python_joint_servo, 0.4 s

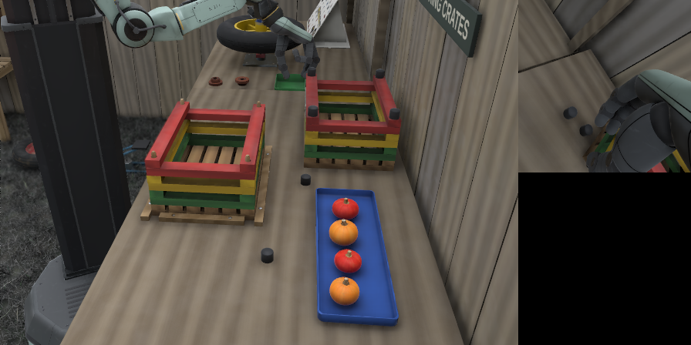R joints -88 21 86 -18 -73 7, 161 626 971, 22 -6 -97, 24 97 -1, 36, tips 19 28 148, 31 83 150, 8 84 150, -13 48 79. Torso joints 792. Base. Camera 1414 -59 1483, -78 35 -52, 41 91 0
arm.servo_j([-1.533, 0.362, 1.499, -0.318, -1.267, 0.125])
arm.gripper.move(0.036)
arm.move_thumb(0.019, 0.028, 0.148)
arm.move_index(0.031, 0.083, 0.150)
arm.move_middle(0.008, 0.084, 0.150)
arm.move_ring(-0.013, 0.048, 0.079)
torso.move(0.792)
base.move(0.000, 0.000, 0.000)

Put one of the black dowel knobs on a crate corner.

arm.servo_j([-1.490, 0.479, 1.146, -0.346, -1.022, 0.160])
arm.move_thumb(0.019, 0.028, 0.149)
arm.move_ring(-0.014, 0.048, 0.079)
base.move(0.000, 0.000, 0.001)
